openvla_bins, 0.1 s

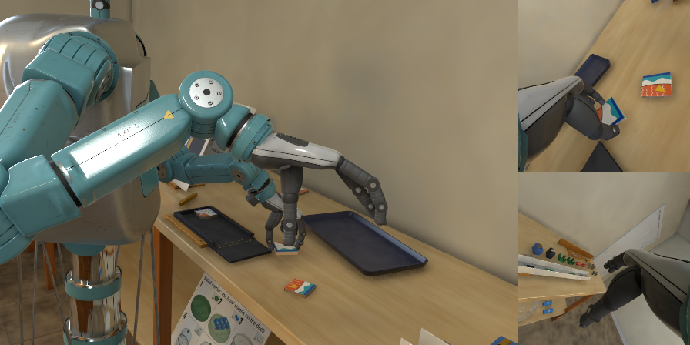R 94 67 615, 32 94 10, 93 -29 -22, 96, tips 15 -12 123, 21 106 124, 4 106 125. L 63 177 1181, -8 95 29, -97 -1 -22, 32, tips 15 -15 124, 15 -80 125, 6 -45 63. Base. Camera 572, 7 -95 -29

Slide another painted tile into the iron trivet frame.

128 128 128 128 128 128 255 128 128 128 128 128 128 128 128 128 128 128 128 128 128 128 45 128 128 128 128 128 128 128 128 128 128 128 128
